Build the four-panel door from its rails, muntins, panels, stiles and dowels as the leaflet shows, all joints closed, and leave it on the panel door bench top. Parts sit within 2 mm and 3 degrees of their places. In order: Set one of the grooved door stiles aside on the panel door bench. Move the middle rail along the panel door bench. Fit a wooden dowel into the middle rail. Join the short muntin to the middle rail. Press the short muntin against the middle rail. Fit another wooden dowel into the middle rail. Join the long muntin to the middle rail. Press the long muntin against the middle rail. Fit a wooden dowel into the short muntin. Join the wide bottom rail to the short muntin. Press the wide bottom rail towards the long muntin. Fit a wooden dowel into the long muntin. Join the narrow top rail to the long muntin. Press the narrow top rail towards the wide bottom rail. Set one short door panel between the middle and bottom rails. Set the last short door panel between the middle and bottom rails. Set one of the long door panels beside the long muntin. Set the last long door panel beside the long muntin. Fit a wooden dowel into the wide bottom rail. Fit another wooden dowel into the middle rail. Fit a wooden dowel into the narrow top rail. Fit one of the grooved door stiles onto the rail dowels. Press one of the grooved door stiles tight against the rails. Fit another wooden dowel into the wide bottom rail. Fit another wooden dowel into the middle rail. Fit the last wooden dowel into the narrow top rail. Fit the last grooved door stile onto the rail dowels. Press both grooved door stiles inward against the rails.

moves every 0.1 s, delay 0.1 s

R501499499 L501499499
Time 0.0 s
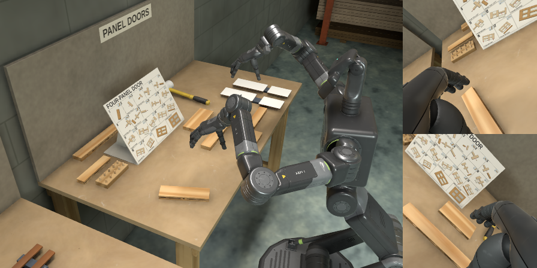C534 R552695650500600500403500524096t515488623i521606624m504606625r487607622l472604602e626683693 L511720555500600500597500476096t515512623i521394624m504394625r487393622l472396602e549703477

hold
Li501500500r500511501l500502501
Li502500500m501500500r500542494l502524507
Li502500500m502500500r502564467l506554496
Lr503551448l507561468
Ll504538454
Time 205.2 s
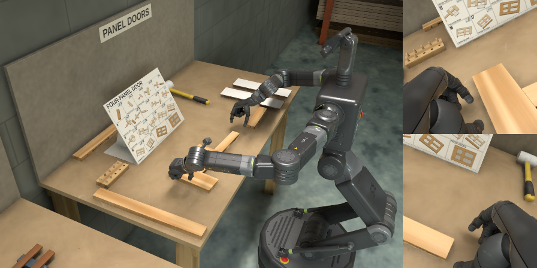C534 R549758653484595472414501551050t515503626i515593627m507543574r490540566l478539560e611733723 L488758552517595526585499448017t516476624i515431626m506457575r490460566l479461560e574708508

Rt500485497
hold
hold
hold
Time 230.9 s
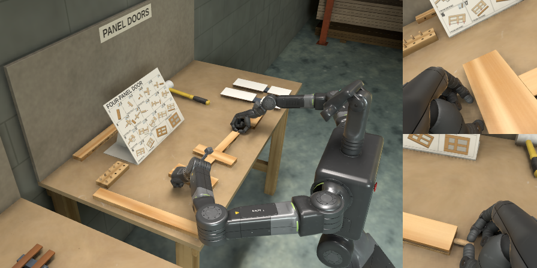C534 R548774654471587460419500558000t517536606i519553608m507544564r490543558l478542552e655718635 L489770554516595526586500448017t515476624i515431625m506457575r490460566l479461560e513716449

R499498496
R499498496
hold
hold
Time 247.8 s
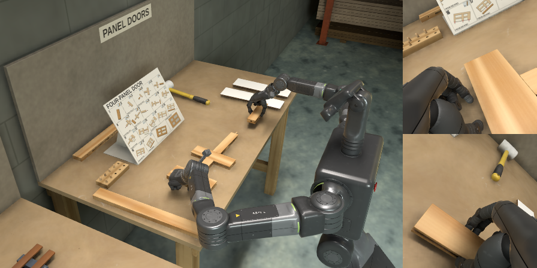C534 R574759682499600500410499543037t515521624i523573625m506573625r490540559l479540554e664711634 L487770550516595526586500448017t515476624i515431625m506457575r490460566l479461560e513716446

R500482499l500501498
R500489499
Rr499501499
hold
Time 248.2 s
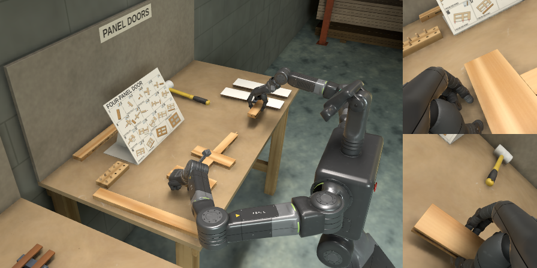C534 R574754682500600500410500543037t515521624i523573625m506573625r490541557l478541552e663710634 L487770550516595526586500448017t515476624i515431625m506457575r490460566l479461560e513716446

R501498498l500501499
Rt502532490r500501499
hold
R499498497500502500500
R498498495500506500500
R495498491500511500500
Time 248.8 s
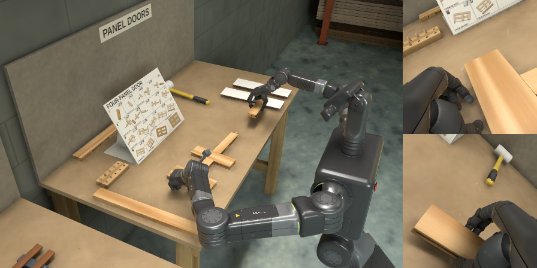C534 R574754682500600500410500544037t515521624i523573625m506573625r490542556l478542551e664710634 L487770550516595526586500448017t515476624i515431625m506457575r490460566l479461560e513716446

R494498487500515499500
R492497485500518500500
R492497485500519500500
R491498485500520500500
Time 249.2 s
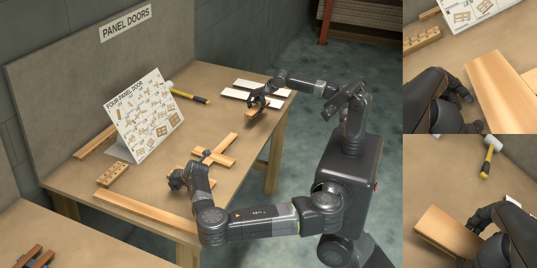C534 R571754677500600500423500563037t515521624i523573625m506573625r490542556l478542551e663710634 L487770550516595526586500448017t515476624i515431625m506457575r490460566l479461560e513716446

R491498484500520500500e491499502
R491498484501520500500e487497503
R492497485501519500500e485499503
R491498484500519500500
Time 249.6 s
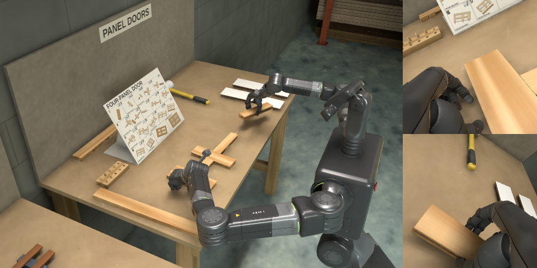C534 R568754672500600500443500582037t515521624i523573625m506573625r490542556l478542551e659710635 L487770550516595526586500448017t515476624i515431625m506457575r490460566l479461560e513716446

R492498485500520500500
R492498485500520500500
R492498485500520500500
R491498484500519500500
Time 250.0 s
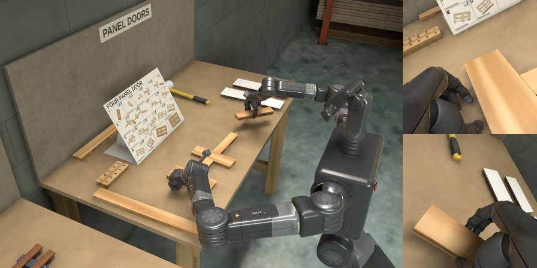C534 R565753667500600500465500594037t515521624i523573625m506573625r490542556l478542551e653711635 L487770550516595526586500448017t515476624i515431625m506457575r490460566l479461560e513716446

R491498484500519499500
R492498485500519499500
R492498485500520500500
R492499485500520500500
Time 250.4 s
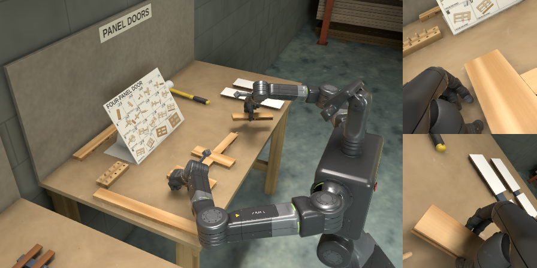C534 R561753661500600500492500600037t515521624i523573625m506573625r490542556l478542551e643712636 L487770550516595526586500448017t515476624i515431625m506457575r490460566l479461560e513716446

R491499485500519499500e472499498
R491499484500519499500
R492498484500520500500
R492500484500519500500
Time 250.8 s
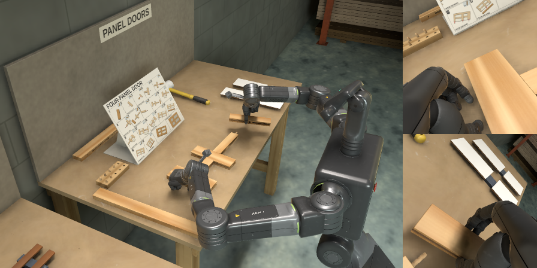C534 R558753655500600500519500598037t515521624i523573625m506573625r490542556l478542551e631712635 L487770550516595526586500448017t515476624i515431625m506457575r490460566l479461560e513716446

R493501486500518500500e474497494
R493505488500516500500e479491495
R495509491500512500500e484491496
R498514493500507499500e489498497
